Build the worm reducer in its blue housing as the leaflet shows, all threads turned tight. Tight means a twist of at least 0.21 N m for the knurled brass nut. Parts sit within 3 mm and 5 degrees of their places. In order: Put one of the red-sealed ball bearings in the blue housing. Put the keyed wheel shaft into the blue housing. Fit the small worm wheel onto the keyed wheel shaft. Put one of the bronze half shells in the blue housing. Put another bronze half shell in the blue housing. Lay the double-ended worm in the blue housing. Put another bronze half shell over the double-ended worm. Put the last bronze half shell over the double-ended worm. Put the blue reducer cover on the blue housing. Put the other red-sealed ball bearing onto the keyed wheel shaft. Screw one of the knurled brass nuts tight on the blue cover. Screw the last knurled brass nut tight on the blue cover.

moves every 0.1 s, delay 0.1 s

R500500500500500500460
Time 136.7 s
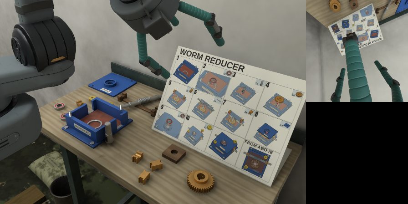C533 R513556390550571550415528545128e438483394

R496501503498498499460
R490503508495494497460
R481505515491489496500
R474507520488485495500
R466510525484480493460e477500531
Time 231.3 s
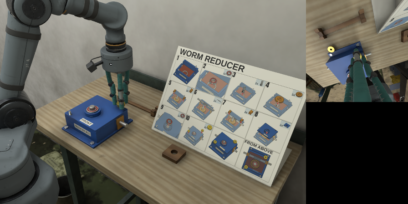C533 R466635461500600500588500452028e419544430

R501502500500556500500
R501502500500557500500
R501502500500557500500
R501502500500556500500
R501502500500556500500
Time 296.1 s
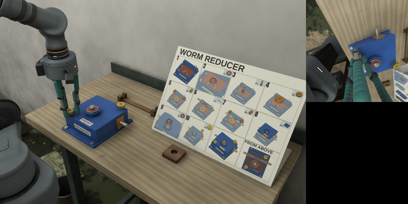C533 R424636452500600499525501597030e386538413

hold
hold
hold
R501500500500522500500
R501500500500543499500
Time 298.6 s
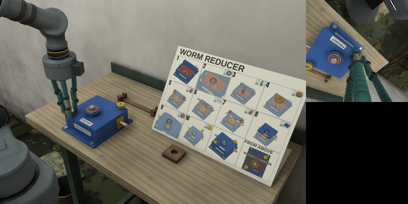C533 R423636452500600500418500443028e386538414

R501500500500551499500
R501500500500548499500
R501500500500531500500
R501500500500512500500
hold
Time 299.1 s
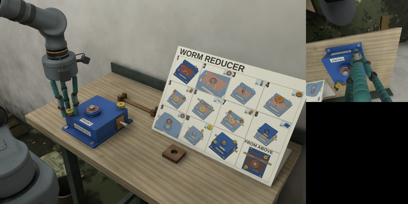C533 R423636452500600500401500513029e385538414

hold
R501500500500523499500
R501500500500541499500
R501500500500531500500
hold
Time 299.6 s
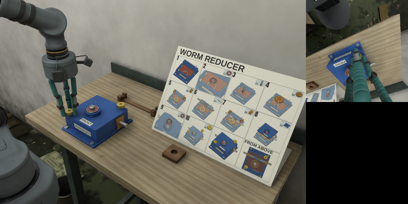C533 R423636452500600500412500547029e385538414

hold
hold
R501500500500501499510
hold
R500500500500500500500
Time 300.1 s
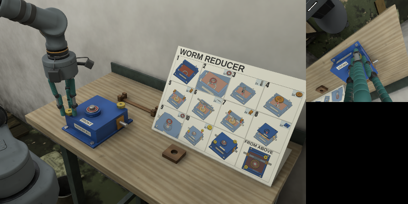C533 R424636452501600500414501552034e385538413

hold
R500495500500499500500
R500487500500498500500
R500483502500493500500
R500484504501484500500
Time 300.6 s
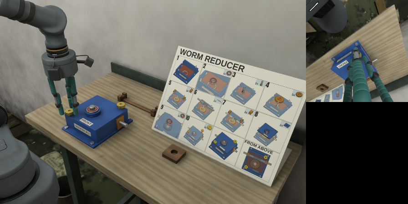C533 R424632452501600500413501549039e384538412

R501485505502475499521
R502484506503468499500
R502483508503463498500
R502483509502460497500
R502482509502459497500
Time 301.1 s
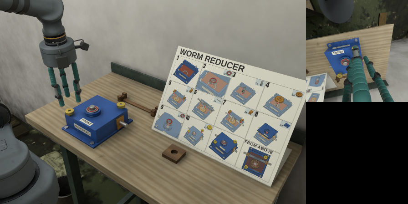C533 R425623455502600505400503496055e382538410

R502482508503459497500e497501500
R503482508503459496500
R501483508502459495500
R503484508502462495500
R503486507502466495500
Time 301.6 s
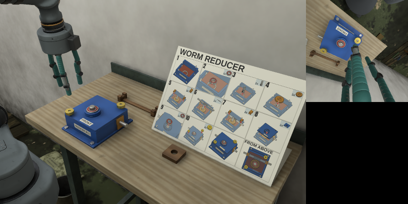C533 R425614460504599511432511428060e381538409

R502487506502472496500
R500490504501479497500
R501495503500488498500
R500499501500495499500
R500500500
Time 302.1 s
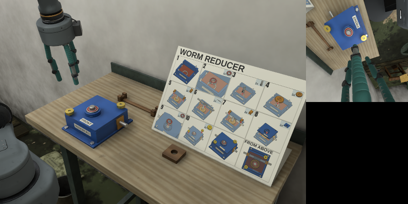C533 R426609462505599515466516407060e381538409

hold
hold
hold
hold
hold
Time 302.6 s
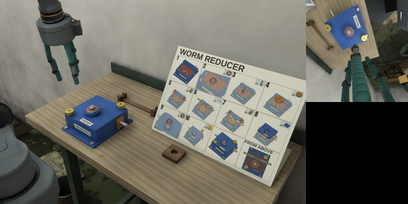C533 R426609462505599515466516407060e381538409

hold
hold
hold
hold
hold
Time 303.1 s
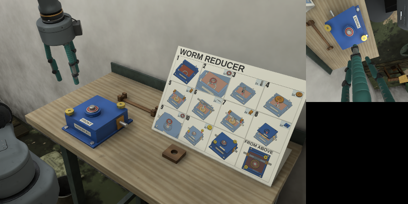C533 R426609462505599515466516407060e381538409

done
